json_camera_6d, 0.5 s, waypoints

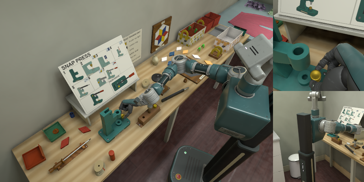R -82 144 1046, -39 86 32, -74 -50 44, 11, tips 15 28 125, 16 64 125, 7 44 65, -10 43 57, -21 41 52. Base. Camera 1771, 1 -67 -75
{"arm": {"position": [-0.082, 0.144, 1.046], "rotation": [-0.545, 0.067, -0.836, -0.742, -0.503, 0.443], "gripper": 0.011, "thumb": [0.015, 0.028, 0.125], "index": [0.016, 0.064, 0.125], "middle": [0.007, 0.044, 0.065], "ring": [-0.010, 0.043, 0.057], "little": [-0.021, 0.041, 0.052]}, "base": [0.000, 0.000, 0.000]}

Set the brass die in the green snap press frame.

{"arm": {"position": [-0.105, 0.164, 1.035], "rotation": [-0.573, 0.047, -0.818, -0.710, -0.528, 0.466], "gripper": 0.000, "thumb": [0.015, 0.035, 0.123], "index": [0.016, 0.058, 0.124], "middle": [0.007, 0.044, 0.065], "ring": [-0.010, 0.043, 0.058], "little": [-0.021, 0.040, 0.053]}, "base": [-0.001, -0.001, -0.001]}
